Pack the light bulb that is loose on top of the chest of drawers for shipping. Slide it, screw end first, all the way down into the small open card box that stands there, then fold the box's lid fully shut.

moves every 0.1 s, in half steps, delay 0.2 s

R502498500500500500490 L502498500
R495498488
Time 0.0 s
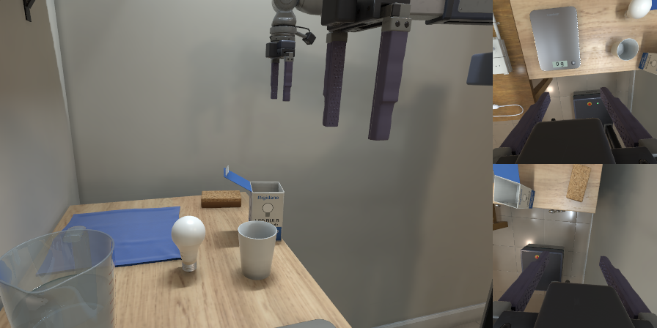C515 R520513463500600500472500596080e546450463 L527513332500600500473500596080e552450338

R486498469500502504500
R472498440500504506500
R462498417497506508500
R451496400497506508500
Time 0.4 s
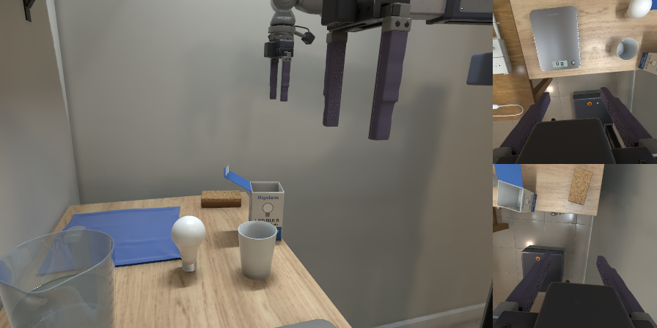C515 R518513457498600500474500596070e544450458 L527513332500600500473500596080e552450338

R449496398497506510500
R450496396499506510500
R451496398499506510500
R451496398497506508500
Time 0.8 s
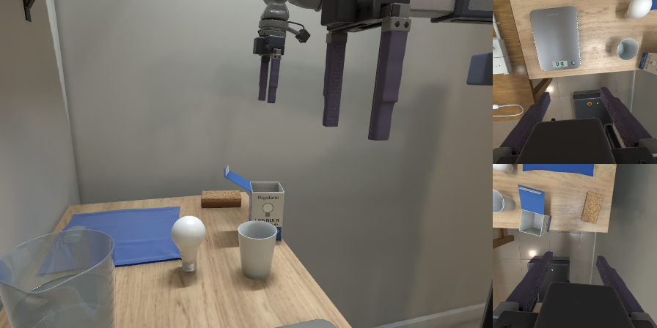C515 R507513437492600499478499598070e537450441 L527513332500600500473500596080e552450339

R451496398497506510500
R451494400497508510500
R451494400497508510500
R451494400497506508500
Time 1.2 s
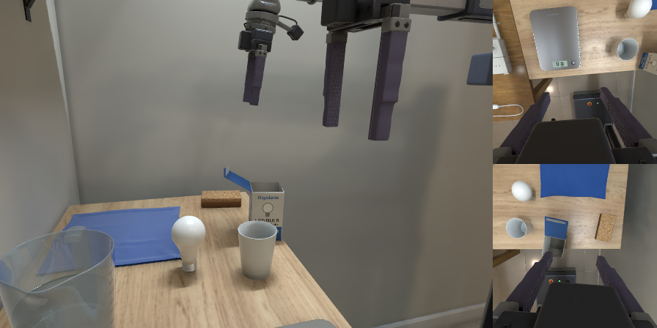C515 R497513416486599499483499598070e530450424 L527513331500600500473500596080e552450338

R451492398497506510500
R451492398497506510500
R451492400497506510500
R451492398497506508500
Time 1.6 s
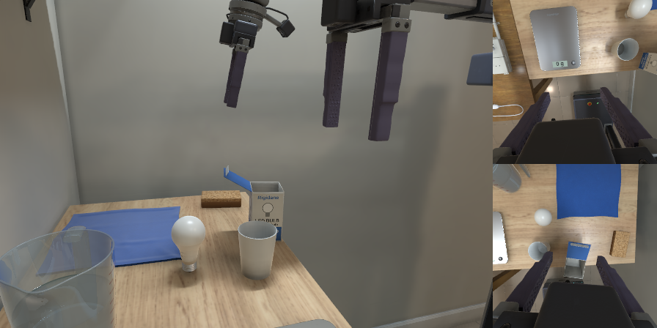C515 R487512396480598498487499599070e523450406 L527513331500600500473500596080e552450338

R451492398499506510500
R457492411499506508500
R469492432498504506500
R481494458498502504500
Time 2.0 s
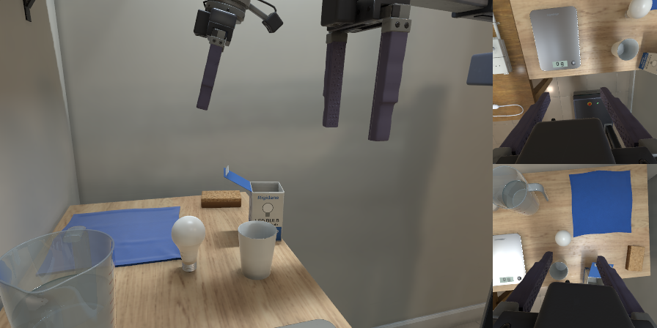C515 R477511376474597499492499600070e516450388 L527513331500600500473500596080e552450338

R493494481
hold
hold
hold
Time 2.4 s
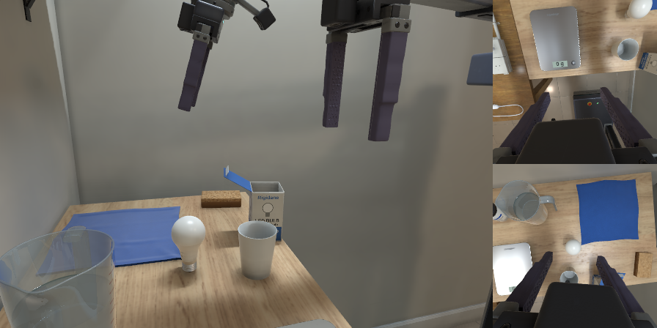C515 R474511370473596498493500600070e514450383 L527513331500600500473500596080e552450338

R502498502 L502500500
R502508502e500512502 L502508500e500512500
R502520502e500524500 L502522502e500524500
R502534502e500538500 L502536502e500538500
R502546502e498544500 L502546502e500544500
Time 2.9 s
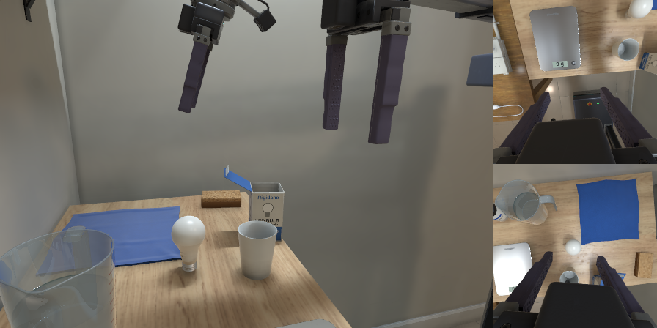C515 R474513370473596498493500600070e514452383 L527515331500600500473500596080e552452338

R502556502e494548500 L502556500e500548500
R502558500e494548500 L502558500e500548500
R502558500e496548500 L502560500e500548500
R502556500e500548500 L502558502e500548500
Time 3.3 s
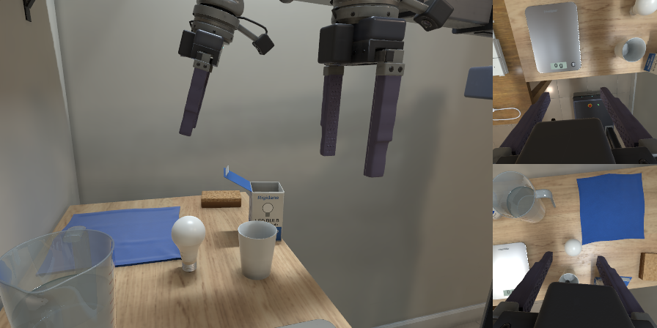C515 R474523371474597498493500600070e513462383 L527525331500600500473500596080e552462338

R502556502e500548500 L502558502e500548500
R502556502e500548500 L502558502e500548500
R502554502e502548500 L502558500e500548500
R502556500e500548500 L502558500e502548500
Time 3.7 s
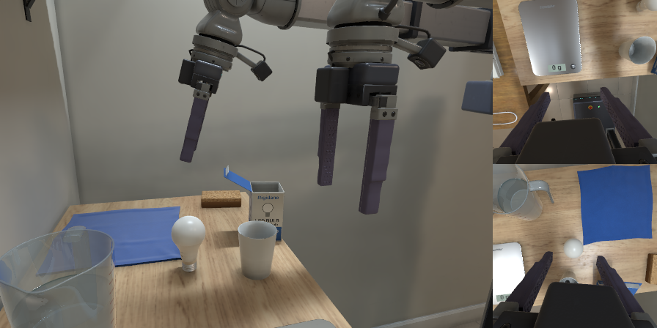C515 R474533371474597498493500600070e513472383 L527535331500600500473500596080e552472338

R504556500e500548500 L504558500e502548500
R504556500e500548500 L504558502e502548500
R502556500e500548500 L502558502e500548500
R502554500e500548500 L502558502e500548500
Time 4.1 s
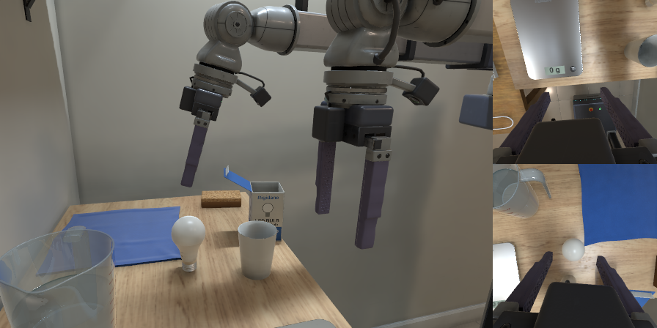C515 R474543371474597498493500600070e513482383 L528545331500600500473500596080e552482338

R502554500e502548500 L502556500e500548500
R502548502e504548500 L502550500e500548500
R502536502e506542500 L502538500e500542500
R502520502e506526500 L502522500e500526500
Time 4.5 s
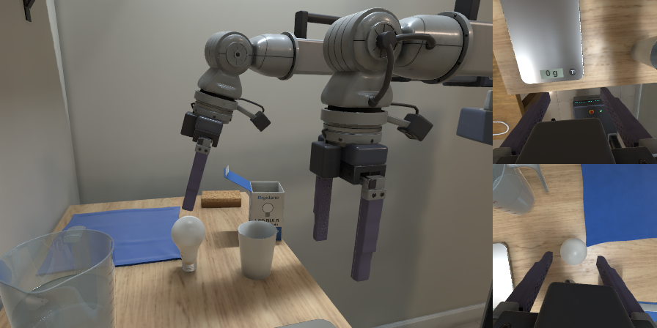C515 R474553370474596498493500600070e514492383 L527555331500600500473500596080e552492338

hold
hold
R502496500 L502496502
hold
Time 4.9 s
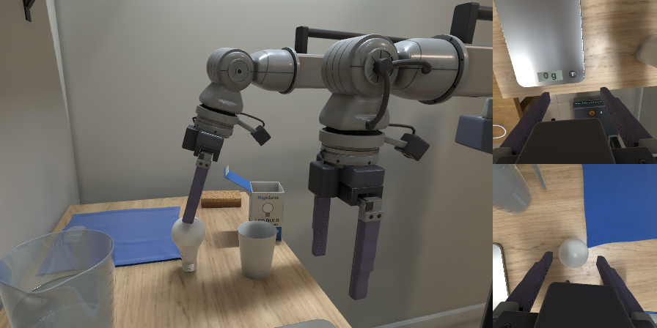C515 R474556371473596498493500600070e514495383 L527558331500600500473500596080e552495338

hold
hold
R502506502e502508500 L502506500e500508500
R502520502e502524500 L502520500e500524500
R502534502e502538500 L502536500e500538500
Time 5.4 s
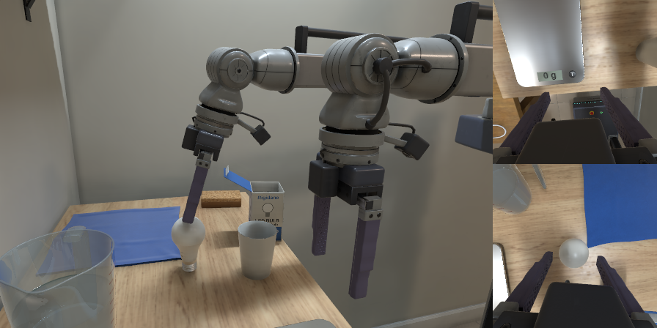C515 R474556370473596498493500600070e514495383 L527558331500600500473500596080e552495338

R502538500e502542500 L502538500e500542500
R502530500e502534500 L502530502e500534500
hold
L502500502
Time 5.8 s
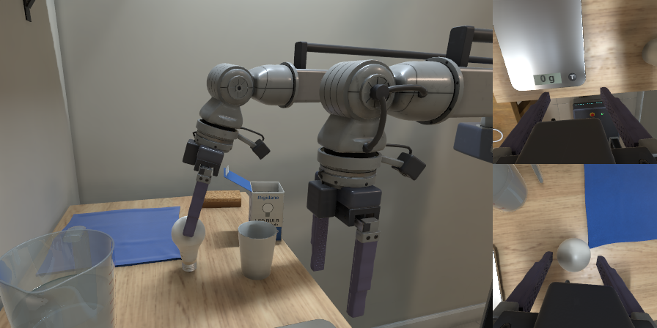C515 R474563370473596498493500600070e514503383 L527566331500600500473500596080e552503338

hold
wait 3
R500496500500502502496
hold
hold
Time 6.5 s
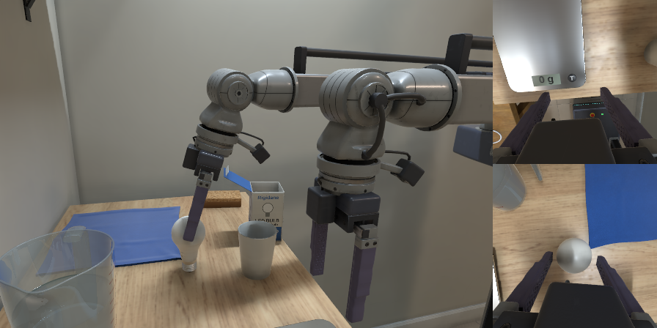C515 R474564370473596498493500600070e514503383 L527566331500600500473500596080e552503339

R502498500500500500496
hold
R502498500500500500496
hold
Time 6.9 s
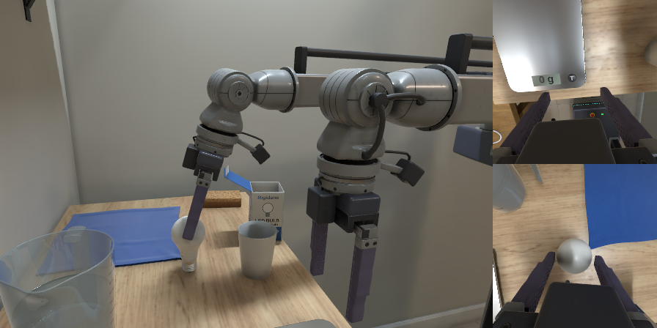C515 R474564370472596498493500600062e514503382 L527566331500600500473500596080e552503339

R502496500500500500496
hold
R502496500500500500496
hold
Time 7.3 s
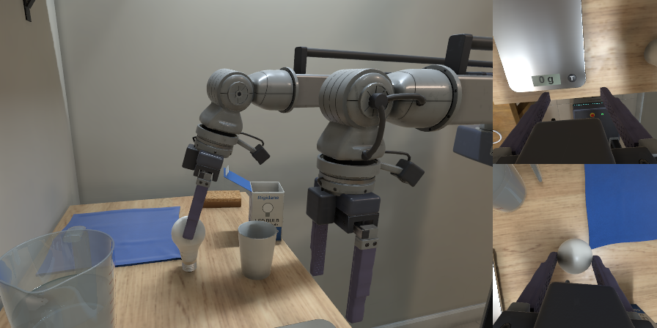C515 R474564370472596498493500600055e514503382 L527566331500600500473500596080e552503338

R502496502500500500496
R502496502
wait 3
L502496500
R502490500e500494500 L502490500e500494500
R502478500e500482500 L502480500e500482500
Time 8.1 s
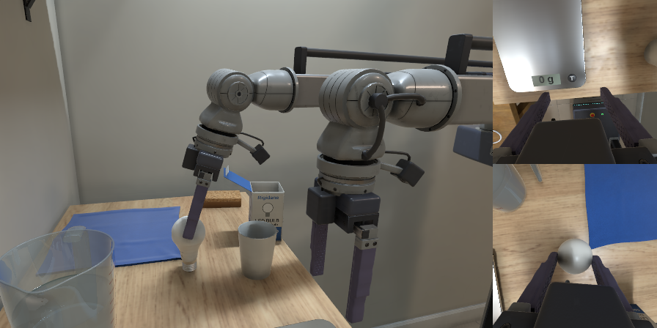C515 R474564370472596498493500600054e514503382 L527566331500600500473500596080e552503338

R502464500e500468500 L502466500e500468500
R502454502e502460502 L502454502e500460500
R502442502e506454502 L502444502e500454500
R502432502e510452503 L502434502e500452500
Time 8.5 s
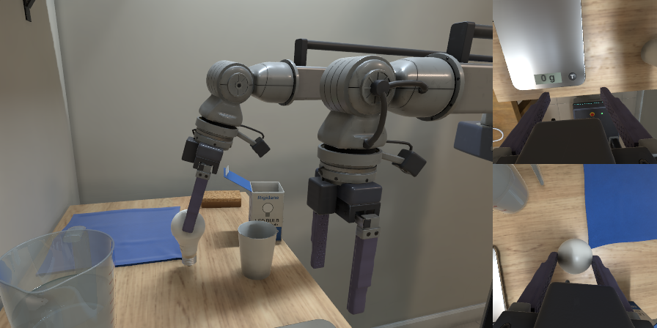C515 R474558370472596498493500600054e514498382 L527561331500600500473500596080e552498338

R502436500e508452501 L502436500e500452500
R502436500e504452500 L502436500e500452500
R502438500e502452500 L502438500e500452500
R502436500e504452502 L502436502e500452500
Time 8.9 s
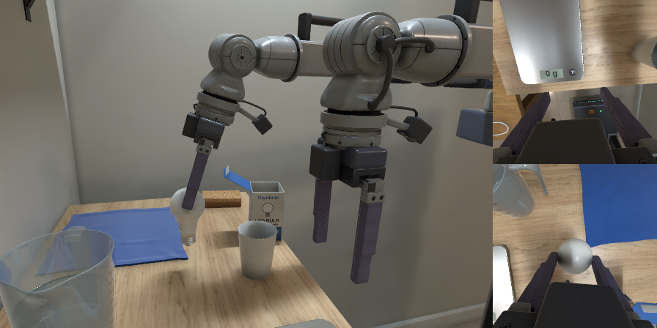C515 R474548370471596498493500600054e515488382 L527551331500600500473500596080e552488338

R502438500e502452502 L502436502e500452500
R502436502e502452502 L502434502e500452500
R502436502e502452502 L502434500e500452500
R502438502e502452502 L502436500e500452500
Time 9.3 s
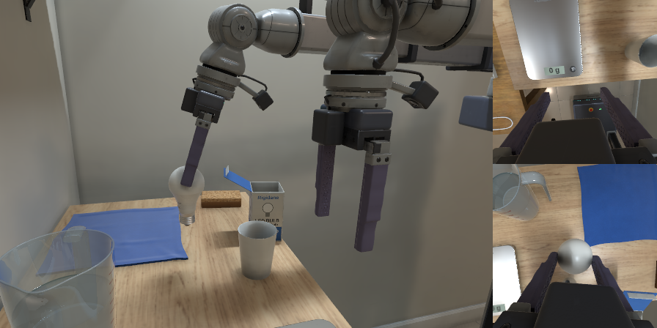C515 R474538370471596498493500600054e515478382 L527541331500600500473500596080e552478339

R502438500e502452500 L502436500e500452500
R502438500e502452500 L502436500e500452500
R502440500e502452500 L502440502e500452500
R502448502e496452502 L502448502e500452500
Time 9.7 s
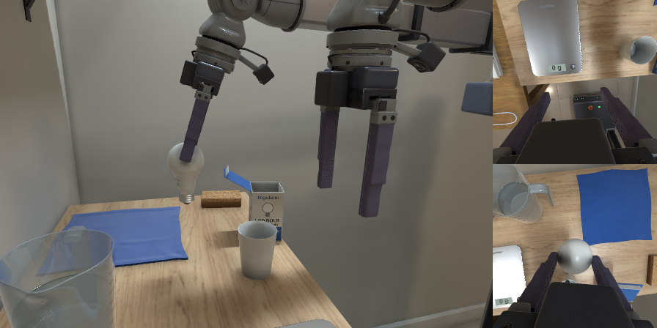C515 R474528370471596498493500600054e515468382 L527531331500600500473500596080e552468338

R504460502e496462502 L502458502e502462500
R504478502
hold
L502498500
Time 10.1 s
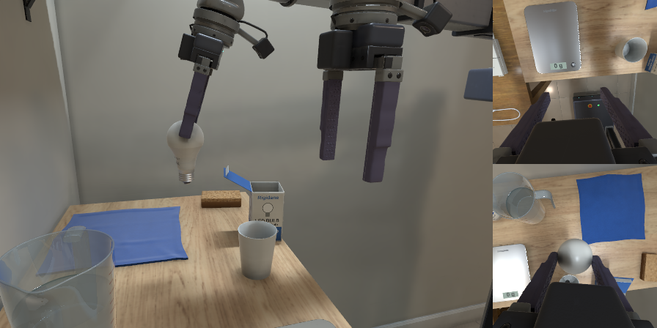C515 R474521370473596498493500600054e514460382 L527523331500600500473500596080e552460338

hold
hold
hold
R513496513
R526496526
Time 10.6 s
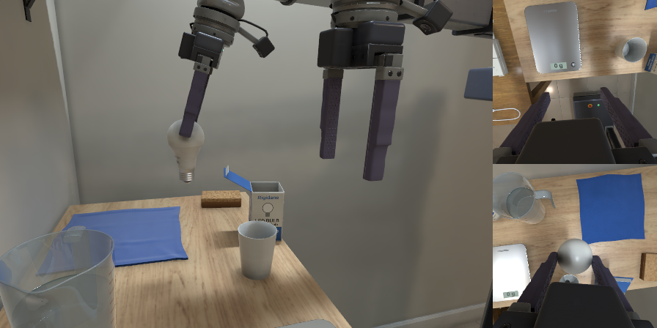C515 R474521370473596498493500600054e514460382 L527523331500600500473500596080e552460338

R545496543
R556496556
R564496563
R564496563
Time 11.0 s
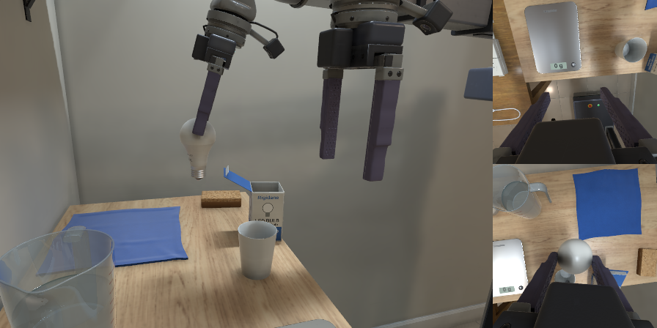C515 R481521378472596498493500600054e522460389 L527523331500600500473500596080e552460338

R564498561
R562498561
R562498563
R562498563500498500500
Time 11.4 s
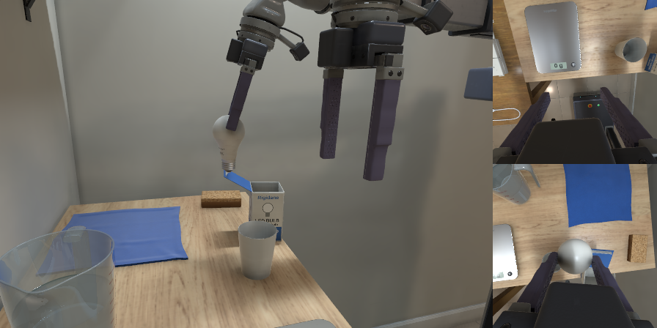C515 R494521390472596498493500600054e534460401 L527523331500600500473500596080e552460338

R564498563
R562498559
R550498550
R537498537
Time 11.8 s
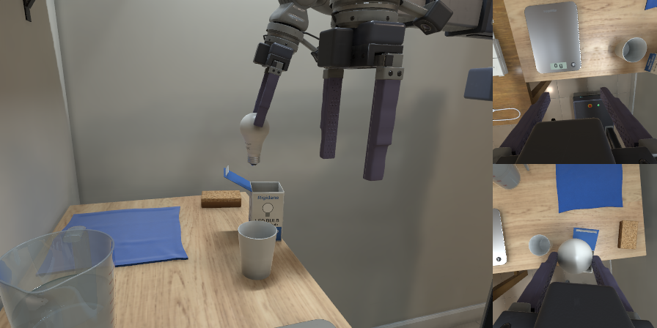C515 R506521402472596498492500600054e547460413 L527523331500600500473500596080e552460338

R521498520
L502498500
hold
hold
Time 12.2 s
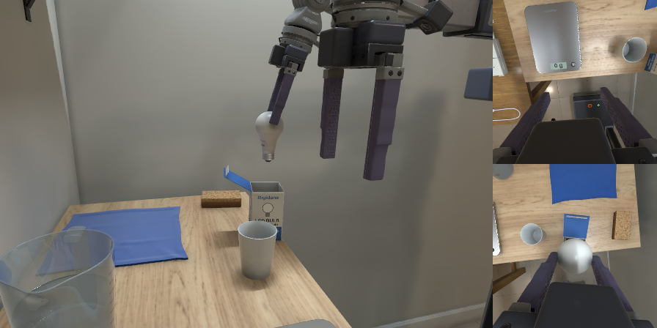C515 R511521407472596498492500600054e552460417 L527523331500600500473500596080e552460338

hold
hold
R504498502
hold
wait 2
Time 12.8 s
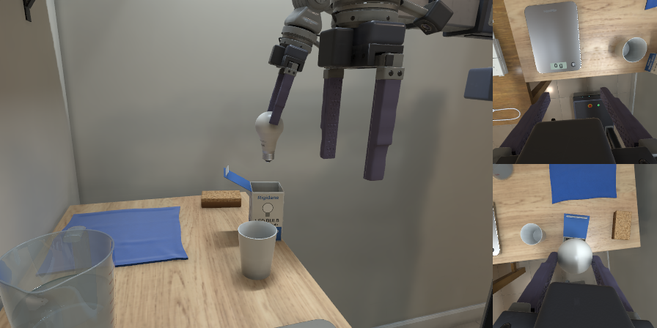C515 R511521407473596498493500600054e552460417 L527523331500600500473500596080e552460338

hold
R502504500e502508500 L502506500e500508500
R502516500e502520500 L502518500e500520500
R502532500e502536500 L502532500e500536500
R500546500e498542502 L502546502e500542500
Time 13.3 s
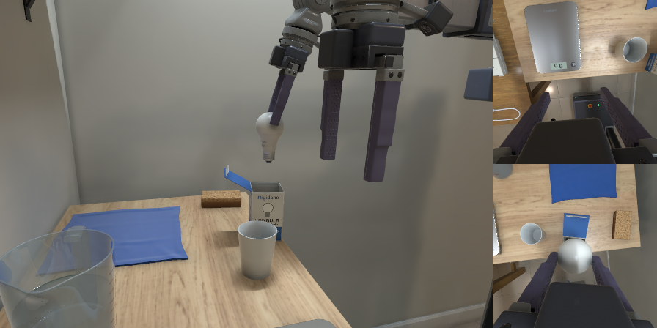C515 R511522407472596498493500600054e552462417 L528525331500600500473500596080e552462338

R500556500e494548500 L502556502e500548500
R502560502e494548502 L502560502e500548500
R502560502e496548502 L500560500e500548500
R502556500e500548502 L500558500e500548500
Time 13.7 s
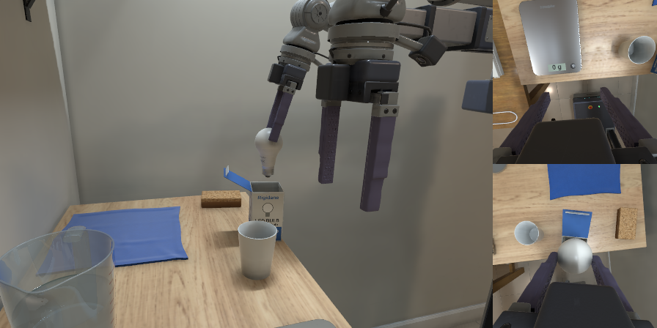C515 R511532407474596498492500600054e551471417 L528534332500600500473500596080e552471339

R502556500e500548500 L502558500e500548500
R502556500e502548500 L502558500e502548500
R502556500e502548500 L502558500e500548500
R502554500e502548500 L502558500e500548500
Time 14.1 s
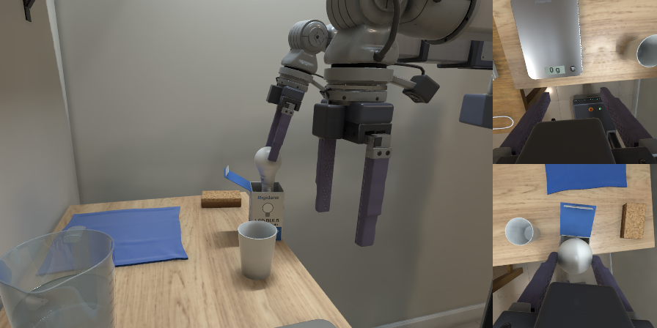C515 R511542407474596498493500600054e551481417 L527544331500600500473500596080e552481338

R502556500e500548500 L502558500e500548500
R502552500e502548502 L502554500e500548500
R502542500e508546503 L502544500e500546500
R502526500e508530503 L502528502e500530500
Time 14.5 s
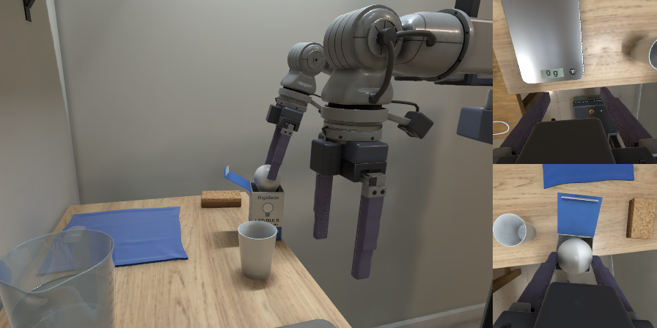C515 R511552407474596498493500600054e551491417 L527554331500600500473500596080e552491338

hold
hold
hold
hold
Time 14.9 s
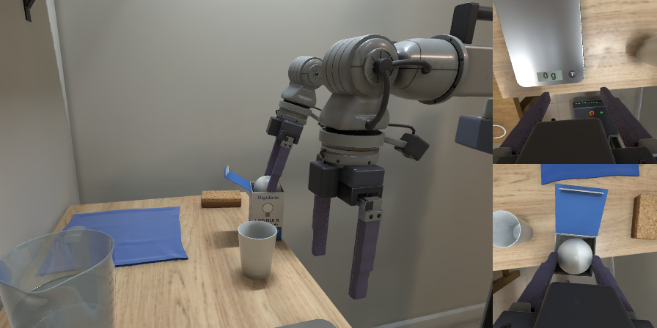C515 R511556407472596498493500600054e552495417 L528558332500600500473500596080e552495339

R502498502500500500526
hold
hold
hold
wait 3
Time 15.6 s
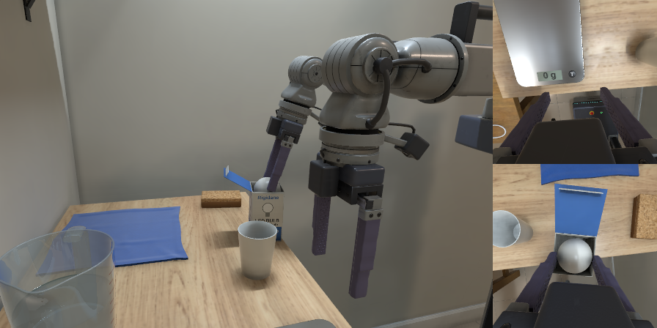C515 R511556407473596498493500600066e552495417 L528558332500600500473500596080e552495339

hold
hold
hold
R476498496500500498500
R450500494500502494500
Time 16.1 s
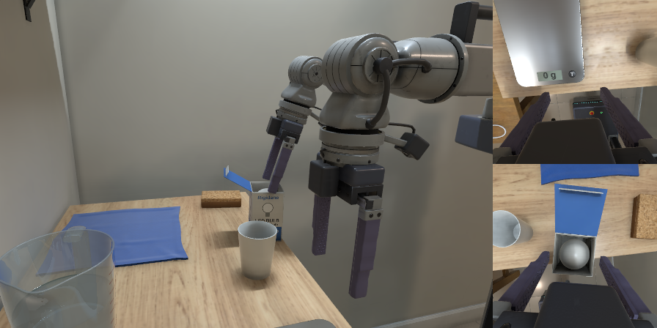C515 R511556407473596498493500600080e552495417 L528558332500600500473500596080e552495339

R422504492501502490500
R412506491501500486500
R406504493501500484500
R406504495499500484460
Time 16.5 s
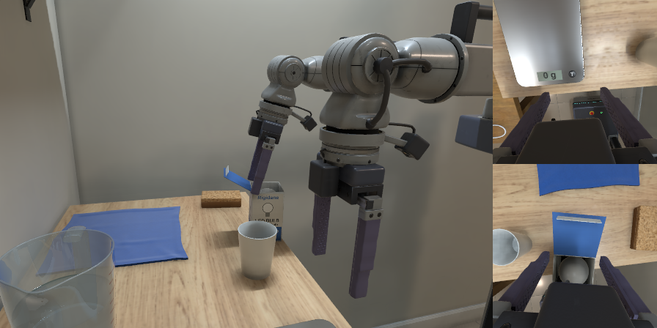C515 R498557406479598499493500600080e535495415 L527558332500600500473500596080e552495339

R422502496497500482460
R442502496494498479460
R464500497490498477460
R480496499484500477460
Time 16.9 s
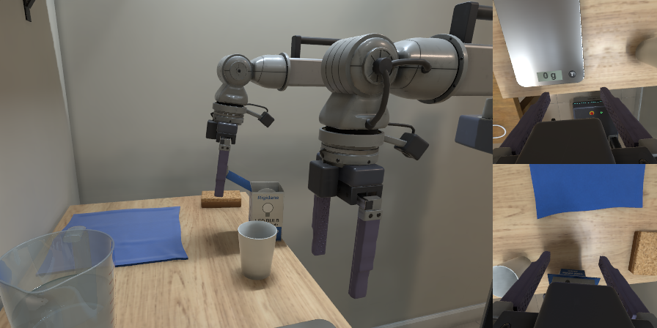C515 R481558405492600497493503600069e511495414 L527558332500600500473500596080e552495339

R494492498482500479460
R504490500480500478460
R520486501481498481465
R532486502481498483500
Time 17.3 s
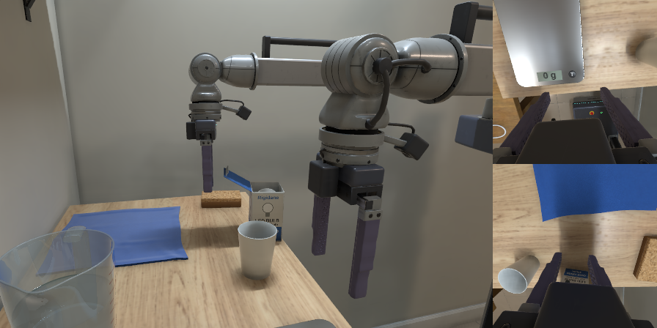C515 R479557404507599485494515599040e499495419 L527558332500600500473500596080e552495339

R536484501483500487500
R532484502483500489500
R526480498481500487500
R522472498475500482500
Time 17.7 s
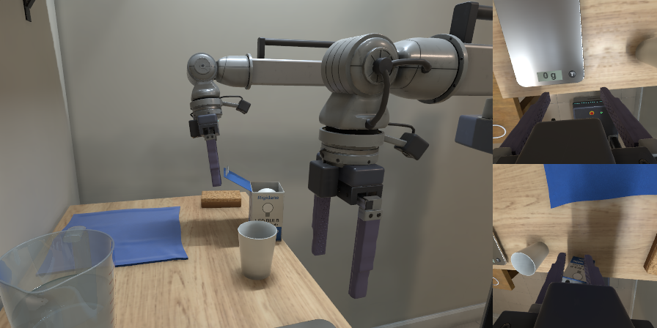C515 R484555404517595473496528596020e498495426 L527558332500600500473500596080e552495339

R522466498473500482500
R524464500473500482500
R530464498477500484500
R534466501479500486500
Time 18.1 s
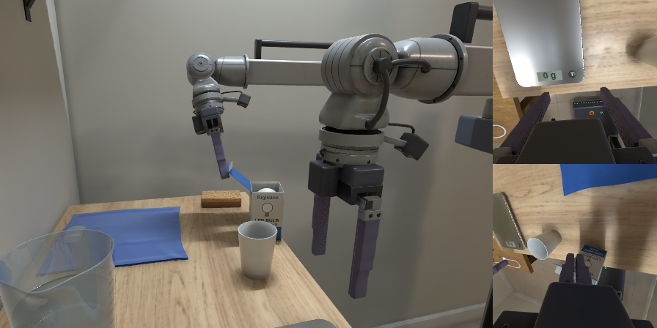C515 R489550404528586458500544590003e496495434 L527558332500600500473500596080e552495339

R538472499483500489500
R540476501487500491500
R542482501492500493500
R542490503
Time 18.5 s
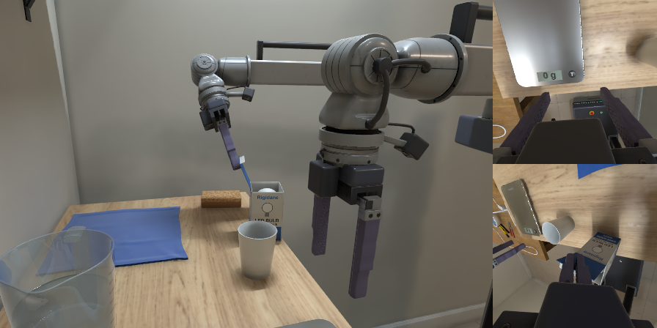C515 R496544404535578448504554584003e499495440 L527558332500600500473500596080e552495339

R542496503500500500500
R542504503504500504500
R540512503508500507500
R538518503513500509500
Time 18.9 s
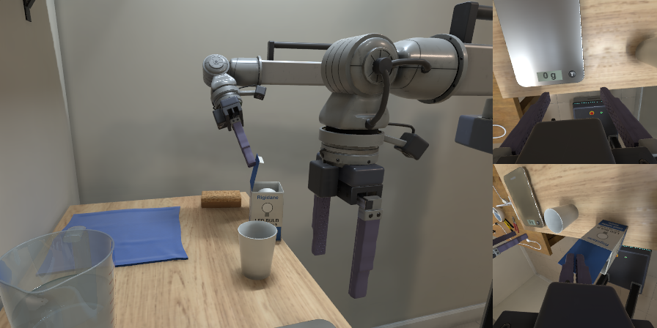C515 R504544404535577447504555583003e507495441 L527558332500600500473500596080e552495339

R534524503519500511500
R530530502523500516500
R522532502527500518500
R516532501529500520500
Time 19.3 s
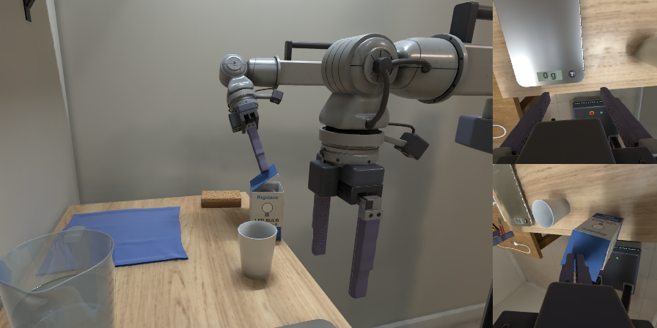C515 R510549405529586457500545589003e517495436 L527558332500600500473500596080e552495339

R508524501525500518500
R504516500519500513500
R502508502512500507500
hold
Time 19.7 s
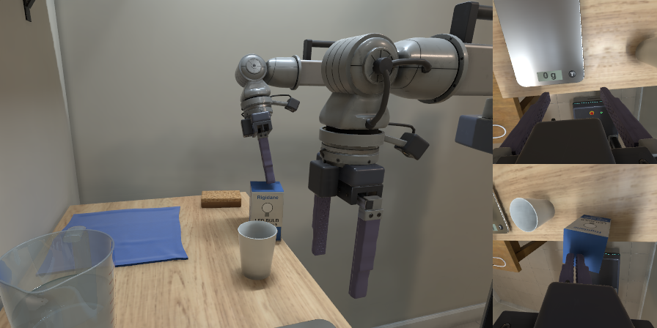C515 R512554405518594472496529596003e525495428 L527558332500600500473500596080e552495339

hold
hold
R502494500 L502494500
R502482500e502484500 L502480500e500484500
R502464500e500466500 L502462500e500466500
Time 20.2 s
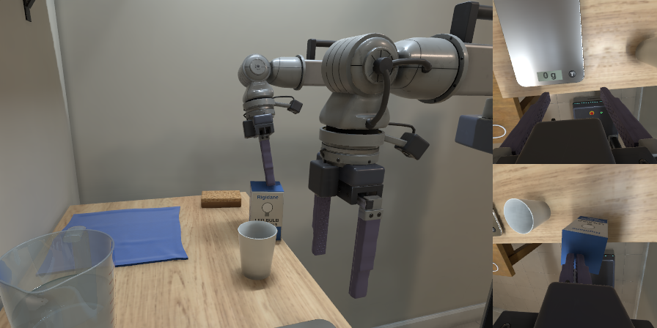C515 R512555405517595474496527596003e526495427 L528558332500600500473500596080e552495339

R502446500e500454502 L502446500e500454500
R502438500e498452504 L502436500e500452500
R502436500e498452506 L502436500e500452500
R502438500502500502500e498452504 L502436500e500452500
